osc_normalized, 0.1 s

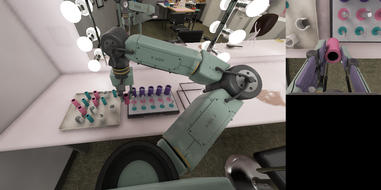R 545 43 177, 0 1 -100, 0 -100 -1, 28. Base. Head -6 49. Camera 234 -8 533, 66 -7 -75, -10 -100 0

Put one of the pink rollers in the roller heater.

[0.034, -0.140, -0.001, 0.000, 0.000, 0.000, 0.60, 0.000, 0.000, 0.000, 0.000, 0.000]
